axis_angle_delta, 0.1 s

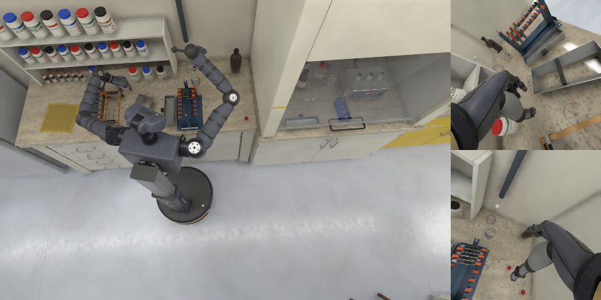R 599 -118 479, 0 0 -100, 100 0 0, 96, tips 15 -12 123, 21 106 124, 4 106 125, -13 107 122, -28 104 102. L 515 417 165, 10 2 -99, -25 97 0, 27, tips 16 -18 125, 15 -76 125, 6 -44 74, -10 -41 66, -21 -39 59. Base. Camera -382 -475 1690, 35 7 -93, 18 -98 -1

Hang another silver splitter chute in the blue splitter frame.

right position: 0.0 0.0 0.0
left position: -0.5 6.5 -0.6; rotation: 0.32 -0.95 0.02 2.8; thumb: 0.0 0.0 0.0; index: 0.0 0.0 0.0; middle: 0.0 0.0 0.0; ring: 0.0 0.0 0.0; little: 0.0 0.0 0.0
